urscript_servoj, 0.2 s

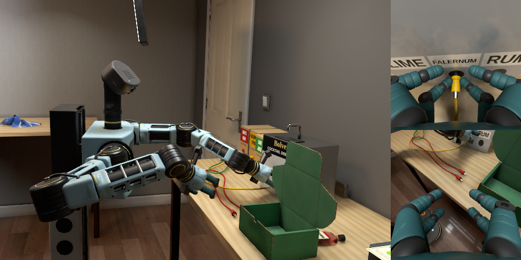R joints 98 122 -81 138 -48 59 -131, 350 -287 155, 51 64 -57, 79 -62 0, 44, tips 19 -30 131, 19 30 131, -19 30 131, -19 -30 131. L joints 93 0 -103 61 -144 77 -1, 698 28 71, 82 31 -47, 31 -95 -9, 34, tips 19 25 110, 19 -25 109, -19 -13 132, -19 14 131. Torso joints 607. Base. Camera 169 -1393 546, 13 97 -18, 99 -12 4
servoj([1.7148, 2.1259, -1.4104, 2.4020, -0.8298, 1.0328, -2.2793]) # right
rq_move(156) # right
set_thumb([0.019, -0.030, 0.131]) # right
set_index([0.019, 0.030, 0.131]) # right
set_middle([-0.019, 0.030, 0.131]) # right
set_ring([-0.019, -0.030, 0.131]) # right
servoj([1.6245, -0.0068, -1.8035, 1.0585, -2.5052, 1.3456, -0.0156]) # left
rq_move(179) # left
set_thumb([0.019, 0.025, 0.110]) # left
set_index([0.019, -0.025, 0.109]) # left
set_middle([-0.019, -0.013, 0.132]) # left
set_ring([-0.019, 0.014, 0.131]) # left
set_torso([0.607])
set_base([0.000, 0.000, 0.0000])

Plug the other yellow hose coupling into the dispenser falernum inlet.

servoj([1.7129, 2.1202, -1.4083, 2.4010, -0.8331, 1.0312, -2.2738]) # right
rq_move(155) # right
set_thumb([0.019, -0.031, 0.131]) # right
set_index([0.019, 0.030, 0.132]) # right
set_middle([-0.019, 0.030, 0.132]) # right
set_ring([-0.019, -0.030, 0.132]) # right
servoj([1.6080, 0.0793, -1.7800, 1.1405, -2.5610, 1.2751, 0.1287]) # left
set_middle([-0.019, -0.009, 0.130]) # left
set_ring([-0.019, 0.004, 0.131]) # left
set_base([0.000, 0.000, 0.0002])
